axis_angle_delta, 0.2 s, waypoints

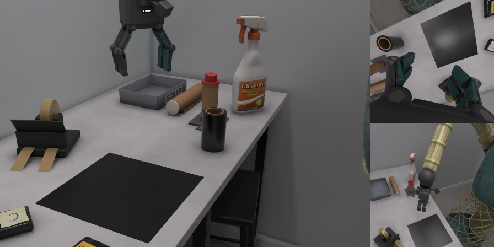R 597 217 236, 0 0 -100, 18 98 0, 86. Base. Camera -91 627 440, 73 -56 -39, -60 -80 2

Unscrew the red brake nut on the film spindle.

position: 1.9 -5.0 -0.4; rotation: 0.00 0.00 -1.00 21.5; gripper: 6.3
base: 0.0 0.0 0.0
